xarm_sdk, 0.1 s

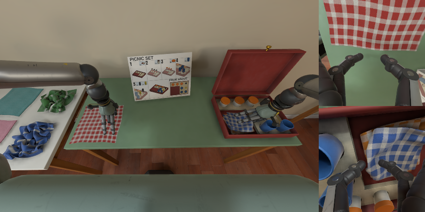R 461 -566 46, 1 13 -99, 1 99 13, 26, tips 0 -22 145, 23 100 131, 0 21 147, -23 101 130. L 464 265 82, -1 1 -100, 100 1 -1, 35, tips 0 27 145, 23 -102 129, 0 -25 147, -23 -102 129. Base. Head 0 54. Camera 128 -1 669, 58 0 -81, 0 -100 0
right.set_servo_cartesian([460.8, -565.7, 45.9, 172.6, 0.5, 179.3])
right.set_gripper_position(173)
right.move_thumb(0.0, -22.3, 144.9)
right.move_index(23.0, 100.2, 131.1)
right.move_middle(0.0, 21.0, 146.5)
right.move_ring(-23.0, 101.1, 130.2)
left.set_servo_cartesian([464.4, 265.4, 82.5, -179.6, -0.5, 90.3])
left.set_gripper_position(237)
left.move_thumb(0.0, 27.3, 145.2)
left.move_index(23.0, -102.3, 129.4)
left.move_middle(0.0, -25.5, 146.9)
left.move_ring(-23.0, -102.4, 128.9)
base.move(0.0, 0.0, 0.0)
head.move(-0.1, 54.3)

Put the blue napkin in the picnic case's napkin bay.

right.set_servo_cartesian([461.1, -564.6, 46.6, 173.1, 0.5, 179.4])
right.set_gripper_position(174)
right.move_thumb(0.0, -22.8, 145.0)
right.move_index(23.0, 101.3, 130.0)
right.move_middle(0.0, 21.3, 146.5)
right.move_ring(-23.0, 102.1, 129.2)
left.set_servo_cartesian([464.3, 265.5, 82.5, -179.7, -0.4, 90.3])
left.set_gripper_position(241)
left.move_thumb(0.0, 27.7, 144.9)
left.move_index(23.0, -102.6, 129.1)
left.move_middle(0.0, -25.6, 146.9)
left.move_ring(-23.0, -102.7, 128.6)
base.move(0.0, -0.2, 0.0)
